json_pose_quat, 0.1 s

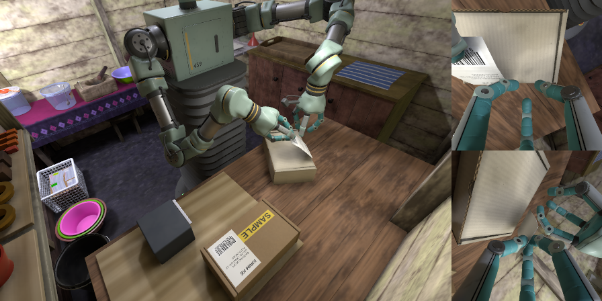R 496 40 979, 46 64 -62, 36 50 78, 0, tips 0 -6 146, 6 5 146, -4 5 147. L 480 145 943, -3 -4 -100, -99 10 3, 31, tips 0 24 147, 21 -11 146, -21 -12 146. Base. Camera 809 -439 1435, -60 42 -68, 62 78 -6
{"right": {"position": [0.496, 0.040, 0.979], "rotation": [0.134, 0.276, 0.856, 0.415], "gripper": 0.000, "thumb": [0.000, -0.006, 0.146], "index": [0.006, 0.005, 0.146], "middle": [-0.004, 0.005, 0.147]}, "left": {"position": [0.480, 0.145, 0.943], "rotation": [0.028, 0.673, -0.740, 0.005], "gripper": 0.031, "thumb": [0.000, 0.024, 0.147], "index": [0.021, -0.011, 0.146], "middle": [-0.021, -0.012, 0.146]}, "base": [0.000, 0.000, 0.000]}

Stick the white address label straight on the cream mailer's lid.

{"right": {"position": [0.490, 0.030, 0.960], "rotation": [0.135, 0.276, 0.856, 0.415], "gripper": 0.013, "thumb": [0.000, 0.010, 0.136], "index": [-0.014, -0.008, 0.132], "middle": [0.016, -0.009, 0.130]}, "left": {"position": [0.484, 0.139, 0.940], "rotation": [0.027, 0.673, -0.740, 0.006], "gripper": 0.032, "index": [0.021, -0.012, 0.146]}}
